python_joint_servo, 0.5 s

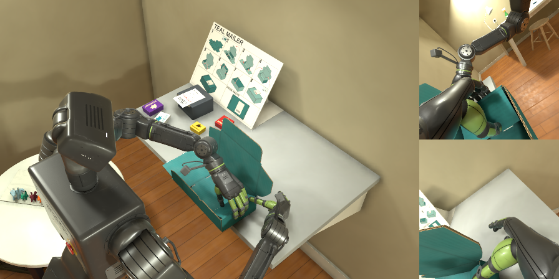R joints 18 26 -18 95 57 -47 63, 554 -116 864, 15 92 -37, 91 -28 -32, 96, tips 15 -12 123, 24 106 124, 6 107 125, -10 40 66, -22 39 60. L joints 62 24 -79 91 95 -47 -40, 428 -70 860, -2 -23 -97, 3 97 -23, 61, tips 15 -8 125, 21 -85 125, 4 -84 125, -13 -86 122, -28 -87 109. Torso joints 415. Base. Camera -168 -710 2047, 45 55 -70, 77 -64 -1
right.servo_j([0.312, 0.459, -0.316, 1.658, 0.987, -0.827, 1.105])
right.gripper.move(0.096)
right.move_thumb(0.015, -0.012, 0.123)
right.move_index(0.024, 0.106, 0.124)
right.move_middle(0.006, 0.107, 0.125)
right.move_ring(-0.010, 0.040, 0.066)
right.move_little(-0.022, 0.039, 0.060)
left.servo_j([1.090, 0.424, -1.380, 1.588, 1.650, -0.816, -0.690])
left.gripper.move(0.061)
left.move_thumb(0.015, -0.008, 0.125)
left.move_index(0.021, -0.085, 0.125)
left.move_middle(0.004, -0.084, 0.125)
left.move_ring(-0.013, -0.086, 0.122)
left.move_little(-0.028, -0.087, 0.109)
torso.move(0.415)
base.move(0.000, 0.000, 0.000)

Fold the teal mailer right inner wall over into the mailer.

right.servo_j([0.311, 0.459, -0.316, 1.655, 0.988, -0.824, 1.101])
right.move_middle(0.006, 0.106, 0.125)
right.move_little(-0.021, 0.039, 0.059)
left.servo_j([1.131, 0.392, -1.423, 1.581, 1.584, -0.850, -0.608])
left.gripper.move(0.062)
left.move_thumb(0.015, -0.008, 0.124)
left.move_middle(0.004, -0.085, 0.125)
left.move_ring(-0.013, -0.085, 0.122)
